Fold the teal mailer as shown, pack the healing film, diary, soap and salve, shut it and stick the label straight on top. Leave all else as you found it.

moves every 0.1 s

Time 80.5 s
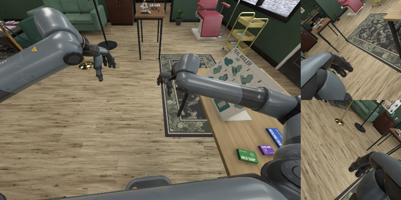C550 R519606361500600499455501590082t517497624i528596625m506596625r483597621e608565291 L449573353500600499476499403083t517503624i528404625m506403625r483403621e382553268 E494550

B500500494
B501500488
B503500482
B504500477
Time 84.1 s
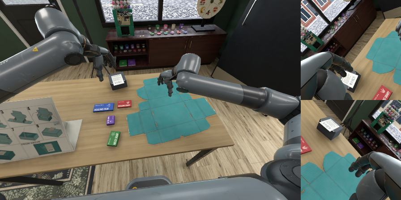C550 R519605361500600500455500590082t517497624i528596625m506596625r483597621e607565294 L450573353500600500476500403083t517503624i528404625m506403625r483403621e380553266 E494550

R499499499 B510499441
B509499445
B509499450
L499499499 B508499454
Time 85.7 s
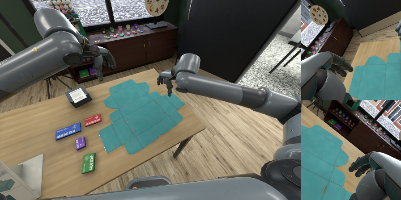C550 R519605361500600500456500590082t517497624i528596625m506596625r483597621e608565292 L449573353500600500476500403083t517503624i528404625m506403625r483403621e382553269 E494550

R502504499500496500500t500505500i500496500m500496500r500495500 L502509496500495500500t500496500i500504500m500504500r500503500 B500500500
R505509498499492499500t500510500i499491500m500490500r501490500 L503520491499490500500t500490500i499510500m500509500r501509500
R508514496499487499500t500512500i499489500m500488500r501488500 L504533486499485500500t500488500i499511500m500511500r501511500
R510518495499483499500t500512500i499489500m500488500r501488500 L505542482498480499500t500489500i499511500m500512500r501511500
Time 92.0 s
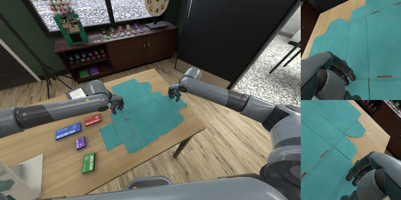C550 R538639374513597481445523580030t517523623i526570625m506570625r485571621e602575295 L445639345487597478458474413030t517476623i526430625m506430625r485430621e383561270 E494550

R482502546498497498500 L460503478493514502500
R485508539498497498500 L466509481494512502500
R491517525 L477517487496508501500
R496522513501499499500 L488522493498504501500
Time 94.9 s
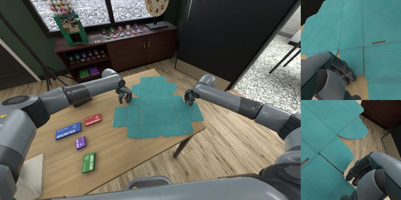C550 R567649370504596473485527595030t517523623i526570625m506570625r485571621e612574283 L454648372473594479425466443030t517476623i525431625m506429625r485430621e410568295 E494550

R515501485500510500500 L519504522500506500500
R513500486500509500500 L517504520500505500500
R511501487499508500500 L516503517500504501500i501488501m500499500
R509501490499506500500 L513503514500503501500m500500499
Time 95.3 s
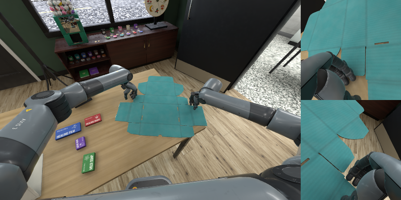C550 R573649364500596473499527596030t517523623i526570624m506570625r485571621e616572277 L462648380472594481421466449031t517476623i526430625m506428625r485430621e424569301 E494550

R506501493500504500500 L509503510501503501500m500501500
R503500497500502500500 L505504505m500502500
L502504502500500500500
Li501490501
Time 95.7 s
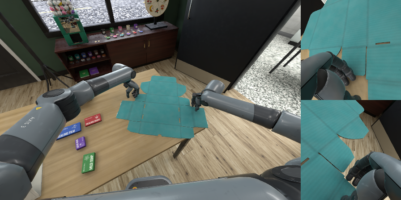C550 R574649361499596473502527596030t517523623i526570624m506570625r485571621e618571275 L464648383471594482420466450030t517476623i526429625m506429625r485430621e429570302 E494550

hold
hold
Li501491501
R500502501
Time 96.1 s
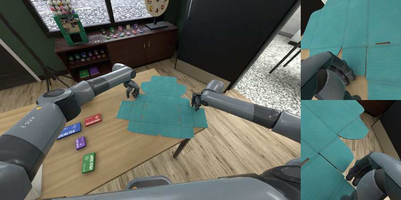C550 R574649361499596473502527596030t517523623i526570624m506570625r485571621e618571275 L464648383471594482420466450030t517476623i526429625m506430625r485430621e429570302 E494550

hold
hold
hold
R500493503 L499496500t500507500i502484500m500494500r499494500
R501485504 L499489499t500512500i502477499m500488500r499489500
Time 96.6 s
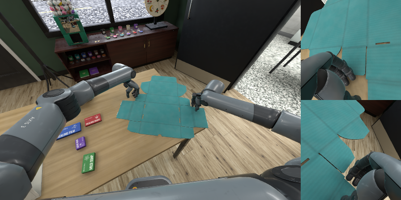C550 R574648362499596473502527596030t517523623i526570624m506570625r485571621e618570275 L464647383471594482420466450035t517478623i526424625m506428625r485428621e428569302 E494550

R501479504 L503482493501497499500t500516500i503474497m500484500r499487500e478488497
R502476503 L510479484502494498500t500517501i502476496m500483500r499485500
R504477502 L520482473504491497500t500518501i501490500m500483500r498482500
R505482502 L529489464505488496500t500517499i500497501m500483499r498481500
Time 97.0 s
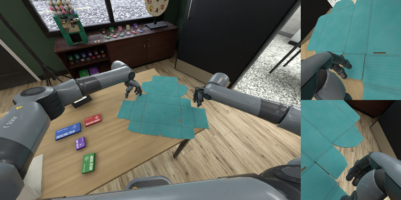C550 R576639363499596473502527596030t517523623i526570624m506570625r485571621e619566275 L469640377475595483424470443083t517500624i529394622m506407625r483408622e416565299 E494550

R506485502 L534493460505486494500t500513497i500500501m500486499r499488500
R507486502 L536494459505486493500t500508498m500492500r499492499
R507486502 L537494459505486494500
R507486501 L537494458505486494500m500499500
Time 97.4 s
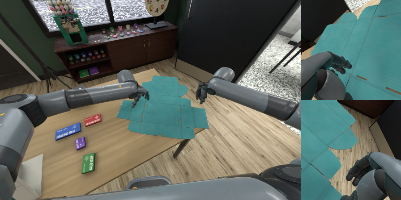C550 R578632364499596473502527596030t517523623i526570624m506570625r485571621e620562274 L485636360486598488436481426096t517513622i529394623m506393625r482394621e407567293 E494550

R506486501 L536494459505486494500r500499500
R505487501 L534494462505487494500
R504489502 L527495470504489496500
R503493501 L519496479502492497500e505509499
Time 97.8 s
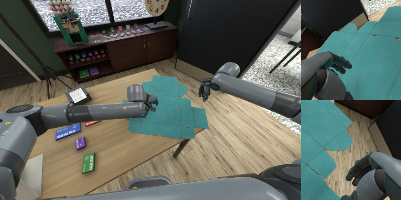C550 R580627364499596473502527596030t517523623i526570624m506570625r485571621e621559274 L498634345495600493449491415096t517513622i529394623m506393624r482393621e406575290 E494550

R502496501 L510498489
hold
L500501500500500500500
hold
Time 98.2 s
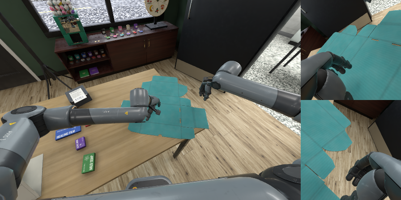C550 R581626365499596473502527596030t517523623i526570624m506570625r485571621e621558273 L502633342497600494453493412096t517513622i529394623m506393624r482393621e407576290 E494550

hold
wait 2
R500500499
R500499499
R500499499
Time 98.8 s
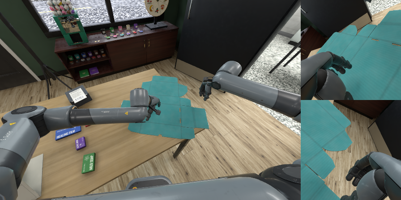C550 R581626364499596473502527596030t517523623i526570624m506570625r485571621e621558273 L502634342497600494453493412096t517513622i529394623m506393624r482393621e407576290 E494550

hold
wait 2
Rt503502500i500504501m500501500
Rt522508500i502520501m500514503r500505501
Rt544529489i505552489m500540503r498520502
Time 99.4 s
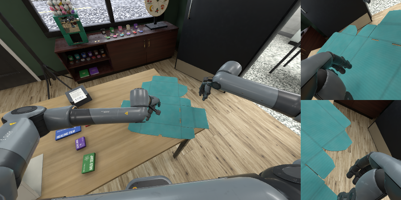C550 R581626364499596473502527596038t532528624i527585626m506579627r485574622e621558273 L502634342497600494453493412096t517513622i529394623m506393624r482393621e407576290 E494550

Rt548548473i506560477m500568486r495553492
Rt529551466i505545473m500566471r494563477
Rt508536474i503522481m500537477r495546476
Ri501508491m500516485r497524480
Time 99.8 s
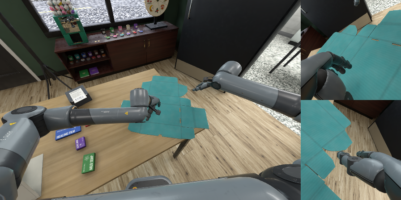C550 R581626364499596473502527596046t573582589i533640601m506650604r479641601e621558273 L502634342497600494453493412096t517513622i529394623m506393624r482393621e407576290 E494550

Rt498507495i501506493m500507492r499510489
Rt499503498i501505493
hold
R500499502499503502500i500497503m500493508r500496504
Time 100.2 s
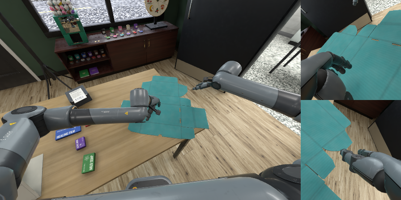C550 R581626364499596472503528596046t571587586i533643597m506656598r478646595e621558273 L502634342497600494453493412096t517513622i529394623m506393624r482393621e407576290 E494550

R502498505497507506500i499492508m500487514r501491510
R504497509495512512500i499493507m500487513r501491509 L500501499
R505496513494517517500i499494504m500484513r501494505e497502506 L500502500
R505496516493520521500i499495503m500494505r501495503 L500502500
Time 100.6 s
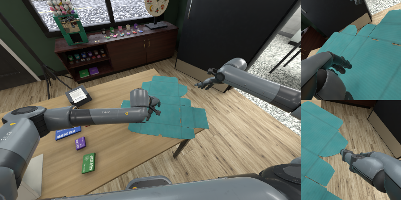C550 R582624369473591468515537592031t571587586i532630609m506637616r480632610e620559275 L502634342497600494453493412096t517513622i529394623m506393624r482393621e407576290 E494550

R506495517492522522500i499495503m500493505r501495503 L500502500
R506495516492522523500i501508492m500500499r499508492 L500502500
R506495516492522523500t499501500i501509492m500498501r499509492 L500502500
R506496515492523523500t497502499i501506495m500495503r499505495 L500502500
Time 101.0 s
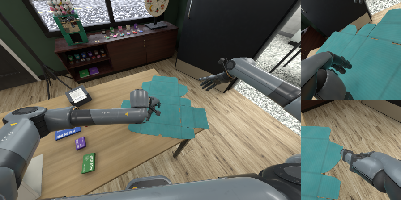C550 R583622375438573471526554580030t571587586i532631609m506635617r479633609e617564279 L502635341497600494453493412096t517513622i529394623m506393624r482393621e407577289 E494550

R505496515492523522500t496503499i500499500m500491506r500499500 L500502500
R505497515492522522500t496503499i500499500m500491505r500499500
R505497515492522522500t496503498i500500499m500492504r500501498 L500501499
R504497514492523523500i500502497m500493503 L500502500
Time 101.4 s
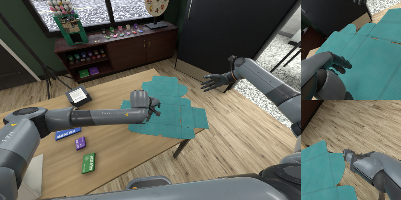C550 R584619383408540493528575560018t565591584i531627612m506624624r480628613e615569281 L502636341497600494453493412096t517513622i529394623m506393624r482393621e408577289 E494550

R503497513492523523500t497502499m500492503 L500502500
R503497513492522523500t498501499m500492503 L500502500
R502497514492522523500m500492503 L500502499
R501498514491522522500t499501500m500492502 L500502499
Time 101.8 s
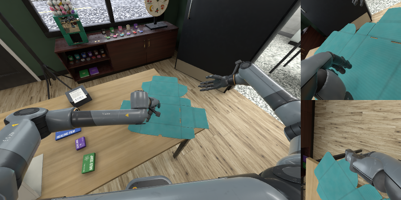C550 R585617390403506522515590541011t563593583i531627612m506613627r480628613e613574280 L502637341497600494453493412096t517513622i529394623m506393624r482393621e408578289 E494550

R500498513491522522500m500493502e501507494 L500502500
R498504514493519519500m500493501e498508497 L500505500
R494513516495514514500m500492501 L500509500
R490524518497509509500m500493501 L500514500
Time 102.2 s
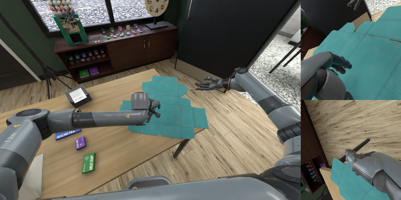C550 R584620398412486546500595530005t563593584i531627612m506603629r480628613e612578280 L502640342497600494453493412096t517513622i529394623m506393624r482393621e408579289 E494550

R488533520499504504500m500492501 L499518500
R488536517m500492501 L499521500
R490531512500501500500m500493501 L500521500
R494523506i500503496m500493500r500504496 L500519500
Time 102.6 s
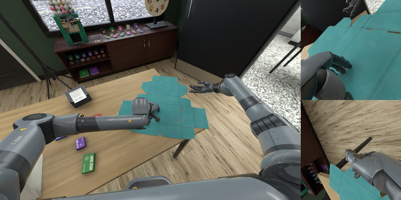C550 R579634404414483548498596529001t563593584i531627612m506594630r480628613e600585289 L502648341497600494453493412096t517513622i529394623m506393624r482393621e410583287 E494550

R498514502i500504496m500494500 L500514500
R500508500m500495500r499504496 L499512498
Ri501505495m500496500r499505495 L499512498m500498501
Rm500497500
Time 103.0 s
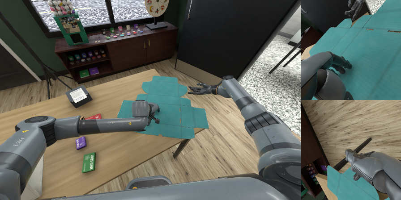C550 R579637405414484548499596529000t563593584i532629611m506588630r480629612e597586293 L502649343498600498453497412096t517513622i529394623m506394623r482393621e410585287 E494550

Rm500497499r499505495 Lm500498502
Ri501504496
Rm500497500 Lm500497502
Rm500496500r500504496
R502502504i500504496
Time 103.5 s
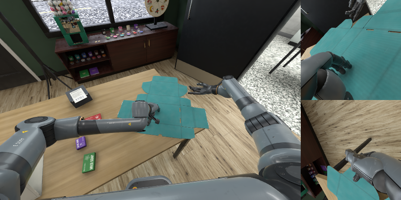C550 R579637405414484549499596529000t563593584i532630610m506583630r480631611e597586293 L502649343498600498453498412096t517513622i529394623m506394624r482393621e410585287 E494550

Lm500496501
R501502503t509494503i500496502m500549490r500497501
R501503502i500496502r500497501
Ri500497501 Lm500495501
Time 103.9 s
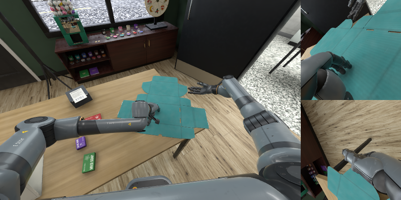C550 R580637405414484548499596529018t570589586i531625614m506621624r480626614e596585294 L502649343498600499453498412096t517513622i529394623m506394625r482393621e410585287 E494550

Ri500500499m500512494r500501498
Ri500500499r500501498 Lm500495501
Ri500503497 Lm500494500
Ri500501498r500502498
Ri501504496r500504496
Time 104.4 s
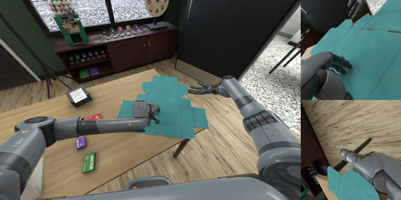C550 R580637405414484548499596529023t571587586i531621616m506633619r481622617e596585294 L502649343498600499453498412096t517513622i529394623m506394625r482393621e410585287 E494550

Ri501504496r500502497 Lm500493500
Ri501505496r500504496
Rr500503497
Ri500500498r499504496
Ri500503496r500503497
Rr500504496 Lm500493499
R500503502i501505496m500503498r499508494 L500511500m500492499
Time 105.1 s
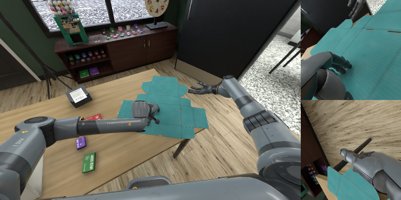C550 R580637405414484549499596529024t571587586i531623613m506633619r481622617e596585294 L502649343498600499453498412096t517513622i529394623m506394625r482393621e410585287 E494550

R498506502499501501500r499506495 L502510500
R494509503498501502500m500502499r500501498 L504509500495502502500
R487508504497502503500r500503497 L504508501
R483505505496502503500r500504496
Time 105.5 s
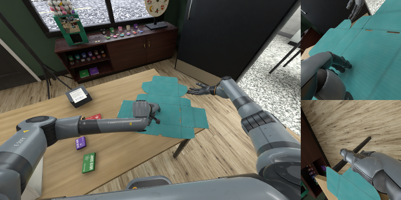C550 R576639405415483550497596527027t571587586i531627611m506636617r480623617e595587294 L503649342498600498452497412096t517513622i529394623m506389624r482393621e411585287 E494550

R484502504497501502500r499505495 L501507499m500498501
R488499504 Lm500499501
R494500503r500501498 Lm500500501
Rr500504496 Lm500501501
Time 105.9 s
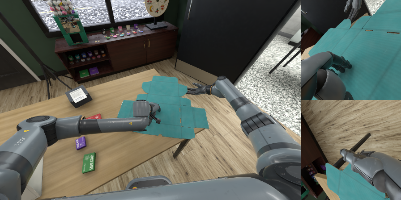C550 R571639407416483552495597525027t571587586i531627611m506636617r480624616e595588293 L503649342497600498452497412096t517513622i529394623m506389624r482393621e411585287 E494550

Rr499505495 L501508499m500501501
Rr499506493 Lm500502501
Rr500504496 Lm500502501
Lm500503501
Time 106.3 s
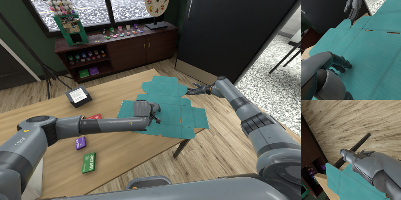C550 R571639407416483552495597525027t571587586i531627611m506636617r480628612e595588293 L503649343497600498453497412096t517513622i529394623m506390624r482393621e411585287 E494550

R497499501
R492495502r500499500 Lm500504501
R488490502499500501500 Lm500504502
R485486500499499502500e511495494
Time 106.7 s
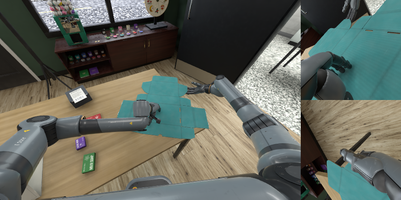C550 R568636407416482552495597524028t571587586i531627610m506636617r480628612e596588291 L503649343497600498453497412096t517513622i529394623m506390624r482393621e411585287 E494550

R486482497499498505500 Lm500505502e502496504
R490480493498496509500 Lm500505502
R495479489497494512500 Lm500506502
R499479486497492514500r500500501
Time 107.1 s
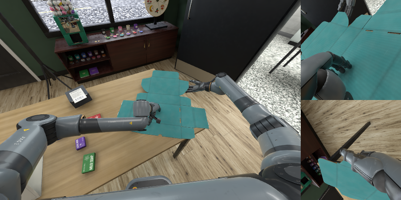C550 R564627403416474548482596521028t571587586i531627610m506636617r480629611e600586289 L503649343497600498453497412096t517513622i529394623m506391624r482393621e411584287 E494550

R499478484498490514500r500499502 Lm500506502
R496479483499489512500
R493482481501487508500r500496503 Lm500506502
R489484480503484505500r500496503
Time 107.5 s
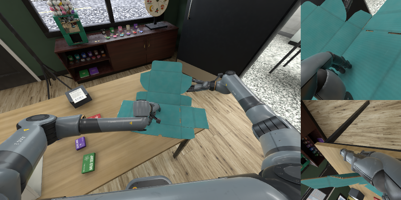C550 R563618395414461534464592516028t571587586i531627610m506636617r480630611e601586288 L503649343497600498453497412096t517513622i529394623m506392624r482393621e411584287 E494550

R486488479505483503500r500496503
R484493478507484501500r500496502
R483498477508486499500 Lm500505502
R483501476509487497500
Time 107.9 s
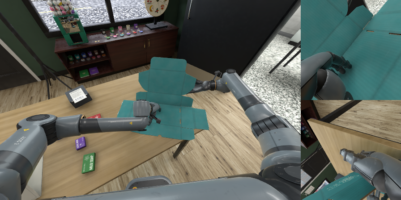C550 R556614385410458509460590517028t571587586i531627610m506636617r480626613e601586288 L504649342498600498452497412096t517513622i529394623m506394624r482393621e411584287 E494550

R484504474509489495500
R486506473509492494500
R488507474507495495500 Lm500503502
R491508475505496496500r500501500 Lm500502502
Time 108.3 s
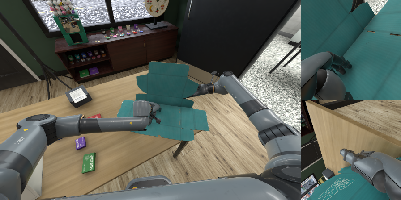C550 R550616373406466493465590525028t571587586i531627610m506636617r480625613e605587282 L504649342498600498452497412096t517513622i529394623m506395625r482393621e411584288 E494550

R494509478r500502499e511500483
R497508483e509499487
R499506491499499500500r500503498 Lm500502501
R501504498r500504497
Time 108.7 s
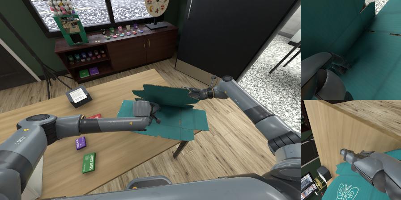C550 R548618366406468489466590527027t571587586i531627610m506636617r480625614e609588276 L504649343498600498452497412096t517513622i529394623m506394625r482393621e411584288 E494550

R503500508499501500500 Lm500501501
R506497517498502500500r499505497
R511494523498504501500
R516493526497507501500
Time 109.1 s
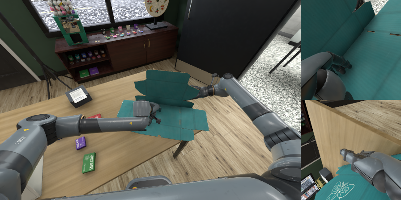C550 R551616371406467492466590527028t571587586i531627610m506636617r480630611e607587280 L504649342498600498452497412096t517513622i529394623m506394625r482393621e411584288 E494550

R523493525496511502500 Lm500500501
R528495522496513503500r500499500
R535497518497514502500
R540500514497515501500r500498501
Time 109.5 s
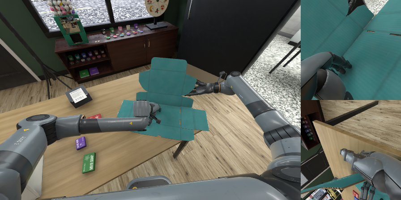C550 R563614381407464511468590529028t571587586i531627610m506636617r480630610e607586281 L504649342498600498452497412096t517513622i529394623m506394625r482393621e411584288 E494550

R544502510497516500500 Lm500500501
R545504508498517499500e513494485
R538504506499514499500r500499501e511494487 Lm500499500
R528504504499510499500
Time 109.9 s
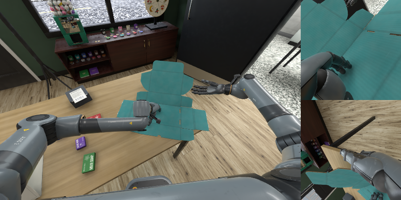C550 R579614385411465531476591532028t571587586i531627610m506636617r480629611e612584275 L504649343498600498452497412096t517513622i529394623m506394625r482393621e411584288 E494550

R515503503
R505502502500502500500
Lm500499501
R500501501
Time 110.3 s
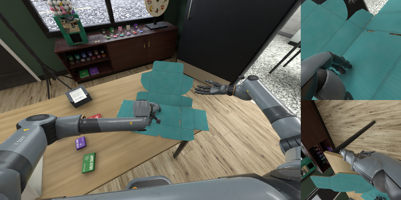C550 R585615386414466537478592534028t571587586i531627610m506636617r480628612e613583274 L504649342498600498452497412096t517513622i529394623m506393624r482393621e411584288 E494550

hold
Lm500499502
hold
R499501501
hold
R500502502
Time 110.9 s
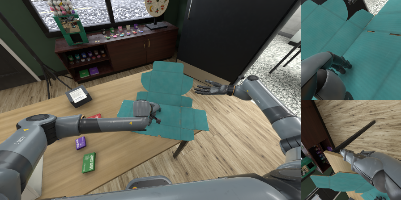C550 R585615386414466537478592534028t571587586i531627610m506636617r480628612e613583274 L504649342498600498452497412096t517513622i529394623m506393625r482393621e411584288 E494550

hold
Lm500498500
R500500502
R500497501e500495500 Le504497501
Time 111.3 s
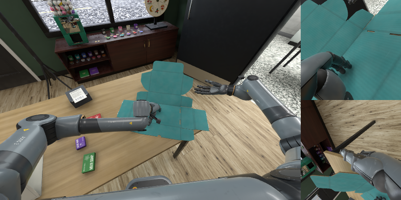C550 R585615386414466537478592534028t571587586i531627610m506636617r480628612e613583274 L504649342498600498452497412096t517513622i529394623m506393625r482393621e411584288 E494550

R501492501e500490500 Le505494501
R501490501e500488500 Le505493500
R500492502e500490500 Le505494500
R500496502e500494500
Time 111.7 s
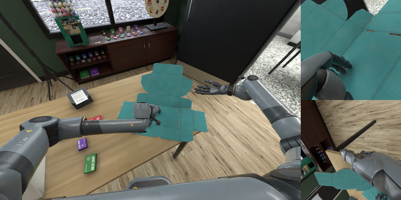C550 R585615386414466537478592534028t571587586i531627610m506636617r480628612e613583274 L504653342498600497452497412096t517513622i529394623m506393624r482393621e412586287 E494550

hold
hold
hold
R501501501 L498508501 B499500498
R503501500 L496508503 B497500495
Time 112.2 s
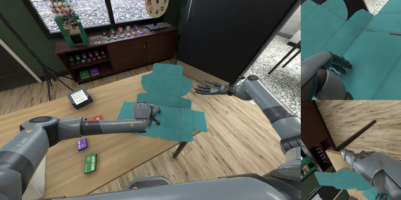C550 R585615386414466537478592534028t571587586i531627610m506636617r480628612e613583274 L504654343498600498452497412096t517513622i529394623m506393624r482393621e412586287 E494550

R506501498500501500500 L495508504496499501500 B496500491
R509501497500502500500 L494508505 B494500488
R510502497 L494508507496499502500m500496500 B492500485
R509502497500501500500 L493508508496499502500 B491500482
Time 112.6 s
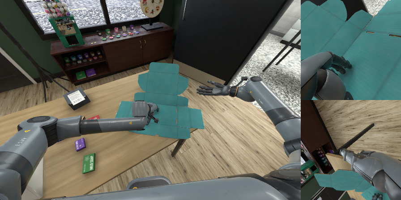C550 R588615384414466539479592534028t571587586i531627610m506636617r480628612e615583272 L501654345498600498454497411096t517513622i529394623m506394624r482393621e411585287 E494550

R508501497500501500500 L490508508496498501500 B490500480
R507501498499501500500 L487508509496498501500m500497501 B489500479
R505501498499501500500 L485508509496498501500 B489500478
R503501499500501500500 L483508509496497501500 B489500477
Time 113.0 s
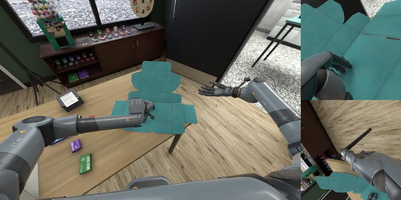C550 R591615383415467540480592534028t571587586i531627610m506636617r480628612e615582270 L495654350497600498458497409096t517513622i529394623m506392624r482393621e409584286 E494550

R503501500 L482508509495497501500 B488500477
L481508509495497500500m500499501 B488500478
R501501502 L479508508496496500500 B489500479
R499502503 L480509507496497501500m500501501 B489500480
